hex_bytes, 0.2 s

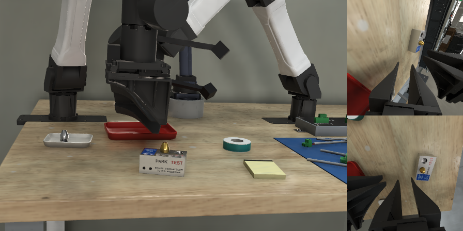R -12 148 723, -1 100 2, 17 2 -99, 26. L -24 175 787, -12 55 -82, -10 -83 -55, 27. Camera 226, 1 20 98, 100 -5 0

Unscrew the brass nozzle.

8188DC8457EE81F86EA6C80989B8DF7EC8207BCA35
